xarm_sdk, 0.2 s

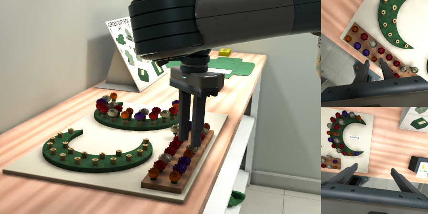R 516 -301 1103, 0 0 -100, 0 -100 0, 128. L 402 206 939, 0 0 -100, 75 -66 0, 40. Base. Camera 178 1230 1317, 27 -92 -28, -96 -29 4
right.set_servo_cartesian([515.9, -300.7, 1102.9, 180.0, 0.1, 0.0])
right.set_gripper_position(850)
left.set_servo_cartesian([402.3, 205.7, 938.6, -179.8, -0.2, 48.6])
left.set_gripper_position(265)
base.move(0.0, 0.0, 0.0)

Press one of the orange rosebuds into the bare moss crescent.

right.set_servo_cartesian([516.2, -300.5, 1102.8, 179.9, 0.1, 0.0])
left.set_servo_cartesian([403.3, 207.5, 913.9, -179.8, -0.2, 48.6])
base.move(-0.1, 0.0, 0.0)
